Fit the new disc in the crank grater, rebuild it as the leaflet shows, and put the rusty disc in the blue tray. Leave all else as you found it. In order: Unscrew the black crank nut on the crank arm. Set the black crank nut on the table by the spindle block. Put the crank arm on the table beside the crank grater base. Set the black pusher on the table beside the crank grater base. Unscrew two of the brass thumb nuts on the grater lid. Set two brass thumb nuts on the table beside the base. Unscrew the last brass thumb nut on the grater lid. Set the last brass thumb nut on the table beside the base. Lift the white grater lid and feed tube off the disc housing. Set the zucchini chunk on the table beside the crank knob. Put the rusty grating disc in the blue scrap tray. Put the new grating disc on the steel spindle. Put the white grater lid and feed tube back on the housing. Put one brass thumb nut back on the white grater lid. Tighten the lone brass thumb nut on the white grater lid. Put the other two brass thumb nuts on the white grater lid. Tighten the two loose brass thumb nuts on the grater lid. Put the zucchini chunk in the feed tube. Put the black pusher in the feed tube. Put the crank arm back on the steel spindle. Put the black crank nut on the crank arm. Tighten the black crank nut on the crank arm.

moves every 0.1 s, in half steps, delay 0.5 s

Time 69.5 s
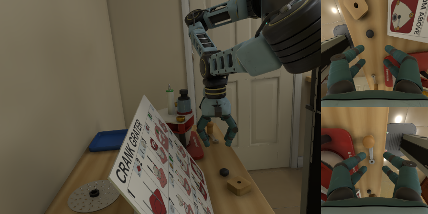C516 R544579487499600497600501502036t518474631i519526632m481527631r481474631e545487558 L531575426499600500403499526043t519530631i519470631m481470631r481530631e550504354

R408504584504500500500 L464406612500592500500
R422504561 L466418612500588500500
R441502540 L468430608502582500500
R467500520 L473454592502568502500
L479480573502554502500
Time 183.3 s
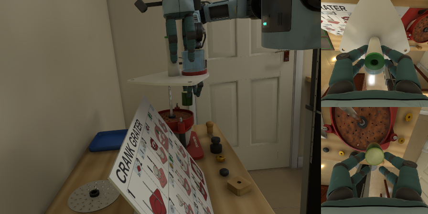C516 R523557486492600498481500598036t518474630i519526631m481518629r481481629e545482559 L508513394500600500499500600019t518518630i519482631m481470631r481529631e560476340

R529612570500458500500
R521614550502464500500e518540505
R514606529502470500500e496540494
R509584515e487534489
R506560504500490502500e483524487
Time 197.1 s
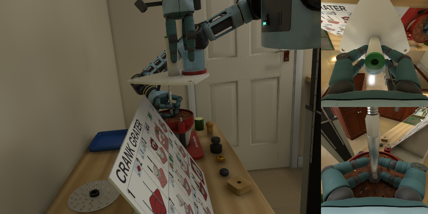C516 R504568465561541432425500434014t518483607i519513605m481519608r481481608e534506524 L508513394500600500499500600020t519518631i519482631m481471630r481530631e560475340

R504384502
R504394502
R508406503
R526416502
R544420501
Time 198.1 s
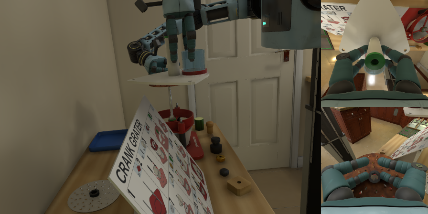C516 R506533465560541431425500434014t518483607i519513605m481519608r481481608e535482542 L508513394500600500499500600020t518518631i519482631m481471630r481530631e560475340

hold
hold
hold
hold
hold
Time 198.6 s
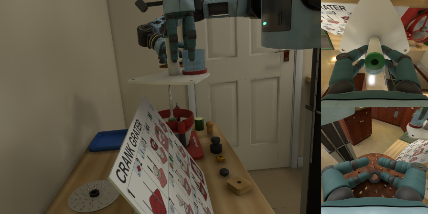C516 R517520465560541431425500434014t518483607i519513605m481519608r481481608e540475551 L508513394500600500499500600020t518518631i519482631m481471630r481530631e560475340

hold
hold
R500498500
hold
hold
hold
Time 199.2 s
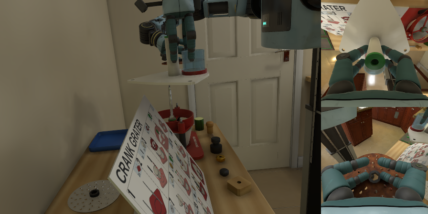C516 R518519465561540431425500434014t518483607i519513605m481519608r481481608e540475552 L508513394500600500499500600020t518518631i519482631m481471630r481530631e560475340

R504500502
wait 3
B504501507
B513503522
B523506540
B532508555
B538510565
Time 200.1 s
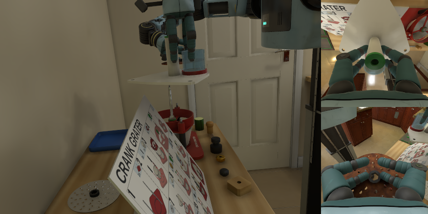C516 R518519465561540431425500434014t518483607i519513605m481519608r481481608e540475552 L508513394500600500499500600020t518518631i519482631m481471630r481530631e560475340

B540511569
B539511568
B534510560
B527508548
R508496505 B517505531
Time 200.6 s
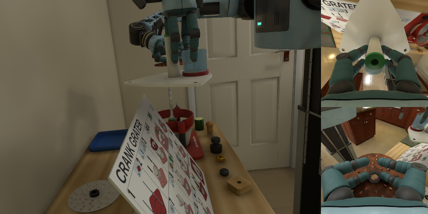C516 R508519451569540439434500425014t518483607i519513605m481519608r481481608e515475535 L507512379500600500487500599020t518518631i519482631m481471630r481530631e565475330

B508501513
B509499502
B519498498
B532498499
B540498500
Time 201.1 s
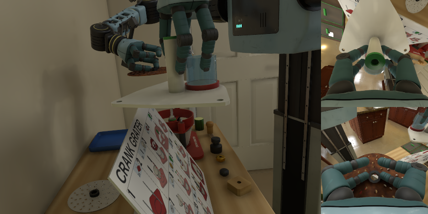C516 R494519421580540455451500413014t518483607i519513605m481519608r481481608e486475510 L508513350500600500467500594020t518518631i519482631m481471630r481530631e576475316

Li501529485m501532488r501468488 B544498501
B541498500
B534498500
Li501530485m501532488r501468488 B522498500
hold
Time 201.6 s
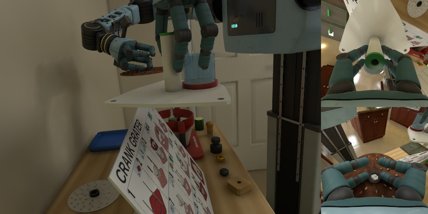C516 R486519419580541456452499412014t518483607i519513605m481519608r481481608e474475505 L501512348499600500466500594020t518518631i519482631m481471630r481530631e564475313

hold
hold
hold
hold
hold
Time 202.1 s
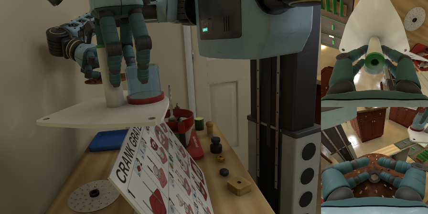C516 R468520412580540456452500412014t518483607i519513605m481519608r481481608e460475502 L483513342500600500466500594020t518518631i519482631m481471630r481530631e551475309

hold
hold
hold
hold
hold
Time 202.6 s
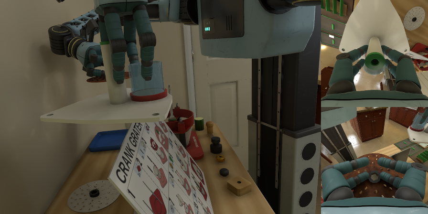C516 R469519412580540456452500412014t518483607i519513605m481519608r481481608e460475501 L484513342500600500466500594020t518518631i519482631m481471630r481530631e551475309

hold
hold
hold
hold
R499512520500510500500
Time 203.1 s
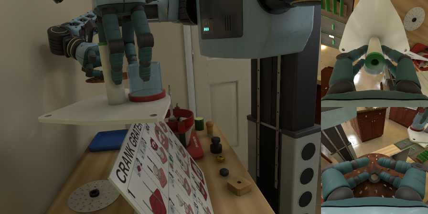C516 R469519413580540456452500412014t518483607i519513605m481519608r481481608e460475501 L484512342500600500466500594020t518518631i519482631m481471630r481530631e551475309

R489526541500520500500
R479548569500532500500
R474560590500542500500
R471570604500548500500
R470574608500552500500
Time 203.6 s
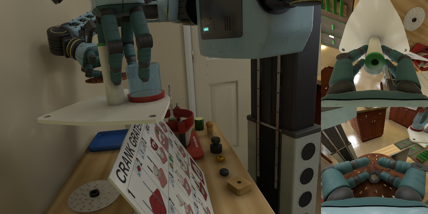C516 R469519412580540456452500412014t518483607i519513605m481519608r481481608e461475502 L484513342500600500466500594020t518518631i519482631m481471630r481530631e551475309

R468574608500552500500
R469574606502552500500
R469576606502552500500
R470576606502552500500
R470576606502552502500
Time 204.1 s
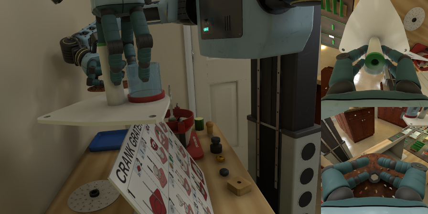C516 R464530426567540438432500427014t518483607i519513605m481519608r481481608e469480522 L484513342500600500466500594020t518518631i519482631m481471630r481530631e551475309

R470576606502552502500
R469574606502552502500
R469576604502552500500
R469576604502554500500
R471576604502554500500
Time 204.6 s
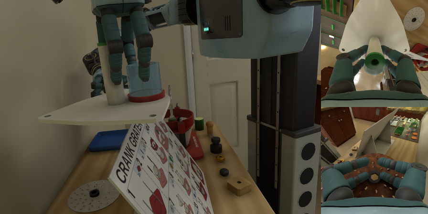C516 R456545447541540418410500455014t518483607i519513605m481519608r481481608e484485539 L484513342500600500466500594020t518518631i519482631m481471630r481530631e551475309

R471576604502554500500
R471576604502552500500
R471576604502552500500
R469576602502552500500
R469574600502552502500
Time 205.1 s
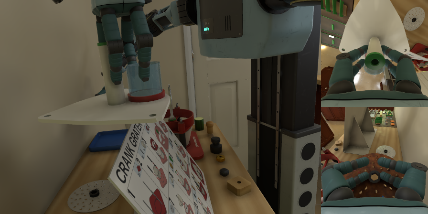C516 R449560467509540409401500490014t518483607i519513605m481519608r481481608e494487546 L484513342500600500466500594020t518518631i519482631m481471630r481530631e551475309

R471568592502550502500
R477556577502542502500
R484542555502532500500
R492524532
R497510514500510500500
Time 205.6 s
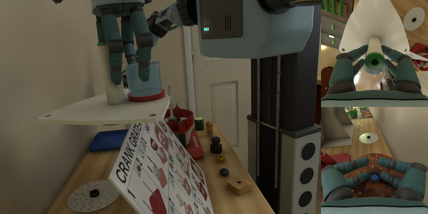C516 R442575488477540411403501525014t518483607i519513605m481519608r481481608e495489546 L484513342500600500466500594020t518518631i519482631m481471630r481530631e551475309

hold
hold
hold
hold
hold
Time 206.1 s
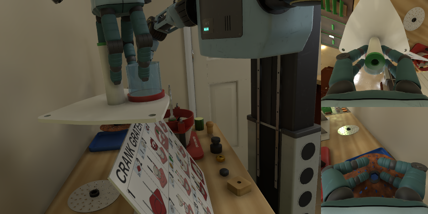C516 R437585501457541419412500547014t518483607i519513605m481519608r481481608e493493544 L484513343500600500466500594020t518518631i519482631m481471630r481530631e551475309

R502498498
R502498496
hold
R502496496
hold
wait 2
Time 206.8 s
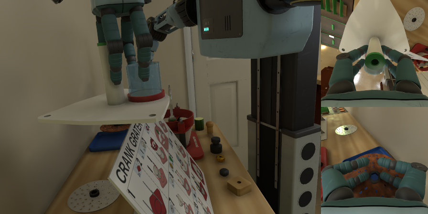C516 R437585501456541420412500548014t518483607i519513605m481519608r481481608e493493544 L484513342500600500466500594020t518518631i519482631m481471630r481530631e551475309

Li501529485m501532488r501468488
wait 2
R495510484
R486520469e483524485
R475532452
R472538446
R479544456
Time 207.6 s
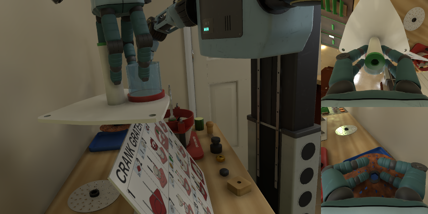C516 R437585500456540420412500548014t518483607i519513605m481519608r481481608e493493544 L484513342500600500466500594020t518518631i519482631m481471630r481530631e551475309

R488548473
R497544488
R500536496
R502526500
R502516500
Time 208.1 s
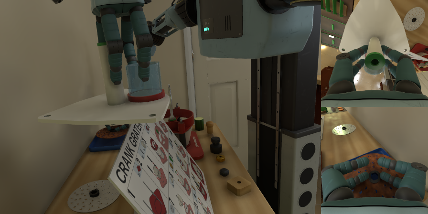C516 R432591493456540420412500548014t518483607i519513605m481519608r481481608e488499539 L484513342500600500466500594020t518518631i519482631m481471630r481530631e551475309

R502510500
hold
hold
hold
hold
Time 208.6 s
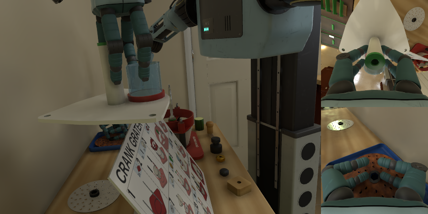C516 R432598491456540420412500548014t518483607i519513605m481519608r481481608e486505535 L484513342500600500466500594020t518518631i519482631m481471630r481530631e551475309

hold
hold
R502500500
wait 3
R502498500
Rt500499500i500502501m500496498r500504498
Rt500495502i500507503m500501500r500499500
Rt500492502i500511504m500505501r500495501
Rt500493503i500510504m500506502r500495502
R502498500t500496501m500506501r500495501
Rm500505501r500496501
R502498500m500504501r500496501
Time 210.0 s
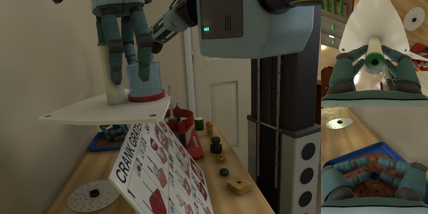C516 R431599491456541420412500548015t518483607i519514605m481519608r481480608e486506534 L484513342500600500466500594020t518518631i519482631m481471630r481530631e551475309

R502490500
R502478500
R504462504m500501500r500499500
R509448511m500500499r500500499
R513444511500498500500
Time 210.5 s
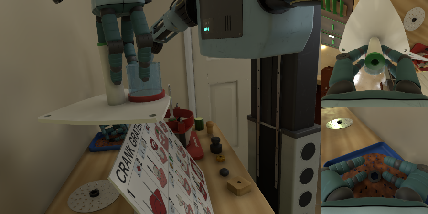C516 R431599491456541420412500548034t518475609i519525610m481525609r481475609e486506534 L484513342500600500466500594020t518518631i519482631m481471630r481530631e551475309

R516446499500496500500
R516458467500492500500
R517470425500490500500m500500501r500500501
R516480389500486500500
R514488365500484500500
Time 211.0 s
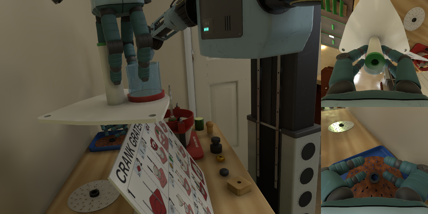C516 R432592493456541420412500548034t518475609i519525610m481525609r481475609e488500539 L484513342500600500466500594020t518518631i519482631m481471630r481530631e551475309

R514494355500482500500
R513498349498482500500e457524459
R515500349498482500500e451528450
R513502349500482500500
R513504349500482500500
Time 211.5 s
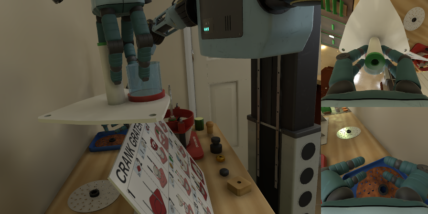C516 R435586479461541418409500542034t518475609i519525610m481525610r481475610e489496541 L484513342500600500466500594020t518518631i519482631m481471630r481530631e551475309

R510506350500482500500 Li501529485m501532488r501468487
R510506350500484500500
R510506350500484500500
R510506354500484502500
R510508364500484502500
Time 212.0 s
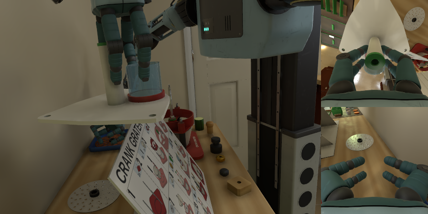C516 R437587449472541413405500531034t518475609i519525610m481525610r481475610e480502532 L484513342500600500466500594020t518518631i519482631m481471630r481530631e551475309

R508506384500486500500
R506504412502490500500
R504502442
hold
R503500488
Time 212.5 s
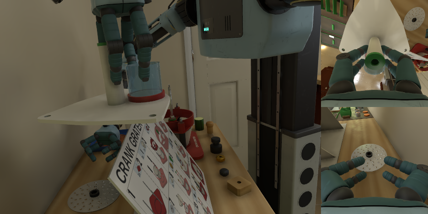C516 R439588419482540410402500520034t518475609i519525610m481525610r481475610e472510515 L484513342500600500466500594020t518518631i519482631m481471630r481530631e551475309

hold
hold
hold
R501512486498500500500
R500526472
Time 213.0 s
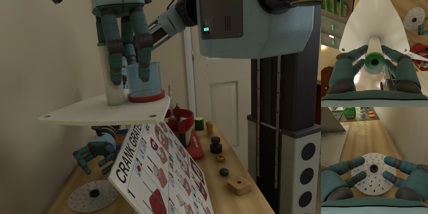C516 R440589407486541410401500515034t518475609i519525610m481525610r481475610e469512506 L484513342500600500466500594020t518518631i519482631m481471630r481530631e551475309

R499540458
R497546452
R499544458
R498536470500500500500
R501526482
R501518492
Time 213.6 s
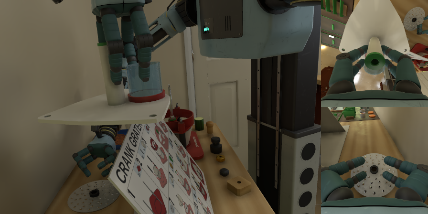C516 R439592405486541410401500515034t518475609i519525610m481525610r481475610e469515502 L484513342500600500466500594020t518518631i519482631m481471630r481530631e551475309

hold
hold
Rm500501500
Rr500499500
hold
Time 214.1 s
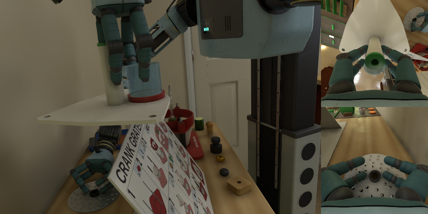C516 R439600398487540409401500515034t518475609i519525610m481525610r481475610e471520492 L484513342500600500466500594020t518518631i519482631m481471630r481530631e551475309

Rr500499500
Rt500511500i500489499m500489500r500511500
R502502502
Rt500505500i500494500m500495500r500507500
Rt500500499i500499499m500499499r500501499
R502502502t500501498i500499498m500496497r500504497
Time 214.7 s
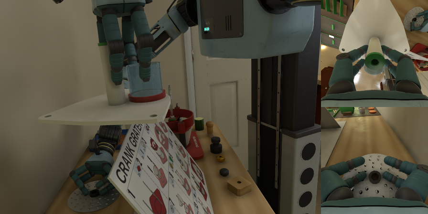C516 R439600397487540410401500515034t518475609i519525610m481525609r481475609e471520491 L484513342500600500466500594020t518518631i519482631m481471630r481530631e551475309

Rt500503498i500496497m500493496r500506496
Rt500505497i500494496m500491495r500508495
Rt500503498r500508495
hold
hold
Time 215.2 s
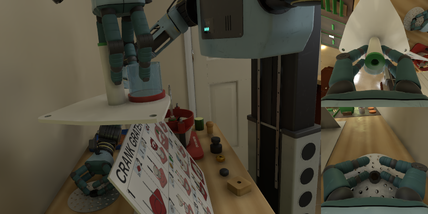C516 R439600397487541410401500515017t518483609i519517609m481520610r481481610e471520492 L484513342500600500466500594020t518518631i519482631m481471630r481530631e551475309

hold
hold
R502492504i500500501
R502482504
R502466502
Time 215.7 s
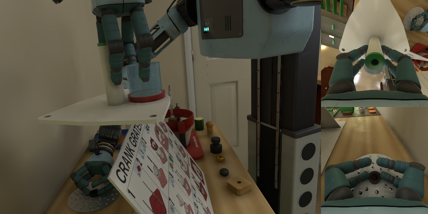C516 R439600397487540410401500515007t518488606i519511605m481520609r481481609e471520492 L484513342500600500466500594020t518518631i519482631m481471630r481530631e551475309

R502448502e484468525
R502420502
R504392502
R502368502
R504354500
R502350500
R504348500
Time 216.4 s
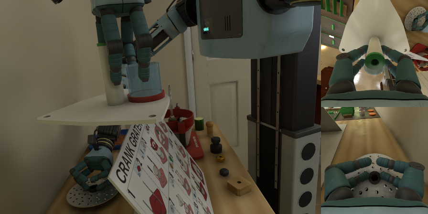C516 R439595397486541410401500515007t518488606i519511606m481519609r481481609e470518495 L484513342500600500466500594020t518518631i519482631m481471630r481530631e551475309

R504348500
R504348500
R504348500
R504350500
R504358500
